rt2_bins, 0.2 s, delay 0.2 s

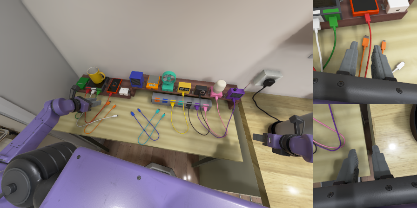R 401 -389 147, 44 6 -90, 12 -99 0, 28. L 399 474 90, 70 -16 -70, -23 -97 -1, 28. Base. Head 16 57. Camera 117 19 679, 52 15 -84, 28 -96 0

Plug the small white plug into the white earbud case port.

0 128 128 128 128 128 128 179 120 115 125 129 128 99 177 128 128 128 128 128
